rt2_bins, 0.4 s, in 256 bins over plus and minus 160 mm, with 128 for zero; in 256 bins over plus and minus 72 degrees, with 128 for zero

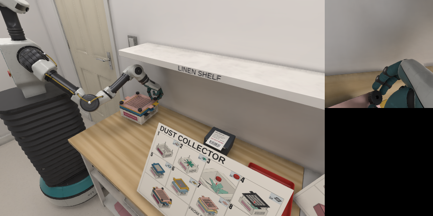R 540 -508 116, -1 -1 -100, 83 -55 0, 25, tips 15 28 124, 23 68 125, 5 68 125, -10 40 61, -22 40 55. Base. Camera -51 -1222 647, 56 61 -55, 73 -68 -1

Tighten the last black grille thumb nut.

0 128 127 128 128 129 202 191 128 130 129 128 125 129 129 124 129 128 128 132 129 127 131 128 128 128
